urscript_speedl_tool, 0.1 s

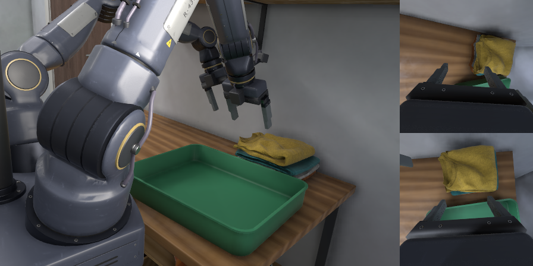R 159 214 844, 33 89 32, 73 -2 -69, 100. L 106 220 1036, 41 91 -10, 67 -37 -64, 88. Base. Camera 392, 3 30 95, 100 -8 0

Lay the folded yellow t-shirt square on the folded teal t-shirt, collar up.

speedl(in_tool([-0.057, 0.015, -0.040, -0.01, -0.06, -0.01]), a=5) # right
rq_move(16) # right
speedl(in_tool([-0.070, -0.041, -0.011, 0.04, 0.02, 0.03]), a=5) # left
rq_move(41) # left
set_base([0.000, 0.000, 0.00])
